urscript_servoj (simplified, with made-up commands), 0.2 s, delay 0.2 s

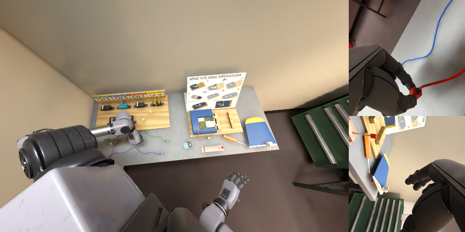R joints -40 17 137 153 31 161, 343 -266 205, 60 -62 -51, 78 60 17, 96, tips 15 -12 123, 26 105 124, 5 106 125, -16 106 122, -40 102 103. L joints -48 40 128 58 -72 -129, 134 311 63, 36 -10 -93, 71 67 20, 0, tips 14 -36 124, 21 -56 126, 5 -45 62, -12 -43 56, -28 -40 51. Torso joints 716. Base. Head 46 69. Camera 199 40 873, 25 26 -93, 72 -70 0
right: servoj([-0.7022, 0.3015, 2.3996, 2.6632, 0.5424, 2.8058])
right: rq_move(0)
right: set_thumb([0.015, -0.012, 0.123])
right: set_index([0.026, 0.105, 0.124])
right: set_middle([0.005, 0.106, 0.125])
right: set_ring([-0.016, 0.106, 0.122])
right: set_little([-0.040, 0.102, 0.103])
left: servoj([-0.8445, 0.7052, 2.2388, 1.0178, -1.2591, -2.2602])
left: rq_move(255)
left: set_thumb([0.014, -0.036, 0.124])
left: set_index([0.021, -0.056, 0.126])
left: set_middle([0.005, -0.045, 0.062])
left: set_ring([-0.012, -0.043, 0.056])
left: set_little([-0.028, -0.040, 0.051])
set_torso([0.716])
set_base([0.000, 0.000, 0.0000])
set_head([0.8008, 1.1983])

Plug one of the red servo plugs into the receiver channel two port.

right: servoj([-0.7025, 0.3033, 2.4000, 2.6627, 0.5432, 2.8078])
left: servoj([-0.8314, 0.6733, 2.1095, 1.4336, -0.9818, -2.4415])
left: set_thumb([0.018, -0.053, 0.118])
left: set_index([0.020, -0.040, 0.118])
left: set_middle([0.005, -0.045, 0.063])
